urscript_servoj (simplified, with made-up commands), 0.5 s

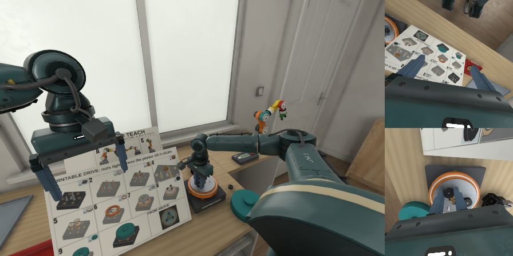R joints 75 73 -87 100 83 -80 117, 427 -404 95, 0 0 -100, 100 -1 0, 24. L joints 110 2 -82 78 -72 102 -100, 412 -65 356, 0 0 -100, 0 100 0, 110. Torso joints 392. Base. Camera 97 -62 575, 68 -62 -40, -67 -74 0
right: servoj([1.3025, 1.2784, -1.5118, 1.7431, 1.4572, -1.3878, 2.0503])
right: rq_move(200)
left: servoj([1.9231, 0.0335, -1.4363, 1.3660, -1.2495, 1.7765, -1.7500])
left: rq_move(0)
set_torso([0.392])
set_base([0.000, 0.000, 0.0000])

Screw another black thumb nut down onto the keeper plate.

right: servoj([1.3320, 1.2779, -1.5533, 1.7373, 1.4667, -1.3723, 1.0149])
right: rq_move(172)
set_base([0.000, 0.000, 0.0001])
